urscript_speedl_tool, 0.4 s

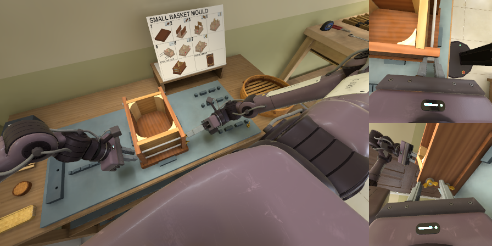R 21 508 286, -88 26 -40, 2 85 52, 46. L -194 509 193, 46 86 20, 40 0 -92, 16. Base. Head -35 56. Camera 637, 0 83 56, 100 0 0

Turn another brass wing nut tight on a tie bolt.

speedl(in_tool([-0.002, 0.001, 0.001, 0.00, 0.00, -1.95]), a=5) # right
rq_move(148) # right
speedl(in_tool([0.000, 0.000, 0.000, 0.00, 0.00, 0.00]), a=5) # left
rq_move(255) # left
set_base([0.000, 0.000, 0.000])
set_head([0.00, 0.00])
